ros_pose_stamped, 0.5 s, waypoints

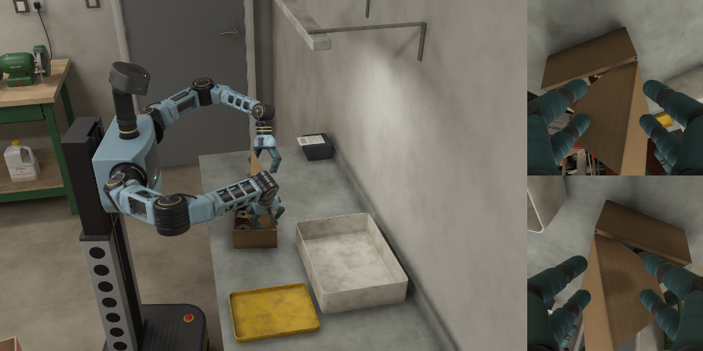R 507 -150 166, 0 50 -87, -94 -30 -17, 48, tips 18 -32 131, 19 32 131, -19 32 131, -19 -32 131. L 506 141 165, 0 -50 -87, 94 -30 17, 48, tips 19 32 131, 19 -32 131, -19 -32 131, -19 32 131. Base. Camera 522 -1576 1222, -1 85 -53, 100 0 -2
right_pose: {position: {x: 0.5067, y: -0.1499, z: 0.1658}, orientation: {x: -0.792, y: 0.553, z: 0.148, w: 0.211}}
right_gripper: {position: 0.0482}
right_thumb: {thumb_x: 0.0183, thumb_y: -0.0320, thumb_z: 0.1309}
right_index: {index_x: 0.0186, index_y: 0.0324, index_z: 0.1308}
right_middle: {middle_x: -0.0186, middle_y: 0.0319, middle_z: 0.1309}
right_ring: {ring_x: -0.0186, ring_y: -0.0322, ring_z: 0.1308}
left_pose: {position: {x: 0.5063, y: 0.1406, z: 0.1653}, orientation: {x: 0.793, y: 0.552, z: -0.147, w: 0.212}}
left_gripper: {position: 0.0481}
left_thumb: {thumb_x: 0.0185, thumb_y: 0.0321, thumb_z: 0.1309}
left_index: {index_x: 0.0186, index_y: -0.0322, index_z: 0.1314}
left_middle: {middle_x: -0.0186, middle_y: -0.0324, middle_z: 0.1313}
left_ring: {ring_x: -0.0186, ring_y: 0.0321, ring_z: 0.1310}
base: {forward: 0.0000, left: 0.0000, turn_left: 0.000}

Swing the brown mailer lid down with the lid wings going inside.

right_pose: {position: {x: 0.4797, y: -0.1266, z: 0.1490}, orientation: {x: -0.790, y: 0.557, z: 0.147, w: 0.212}}
right_gripper: {position: 0.0486}
right_thumb: {thumb_x: 0.0183, thumb_y: -0.0322, thumb_z: 0.1309}
right_index: {index_x: 0.0186, index_y: 0.0328, index_z: 0.1308}
right_middle: {middle_x: -0.0186, middle_y: 0.0320, middle_z: 0.1310}
right_ring: {ring_x: -0.0186, ring_y: -0.0326, ring_z: 0.1308}
left_pose: {position: {x: 0.4802, y: 0.1158, z: 0.1483}, orientation: {x: 0.793, y: 0.552, z: -0.147, w: 0.213}}
left_gripper: {position: 0.0484}
left_thumb: {thumb_x: 0.0185, thumb_y: 0.0325, thumb_z: 0.1304}
left_index: {index_x: 0.0186, index_y: -0.0323, index_z: 0.1313}
left_middle: {middle_x: -0.0186, middle_y: -0.0323, middle_z: 0.1314}
left_ring: {ring_x: -0.0186, ring_y: 0.0317, ring_z: 0.1310}
base: {forward: 0.0000, left: 0.0002, turn_left: 0.000}
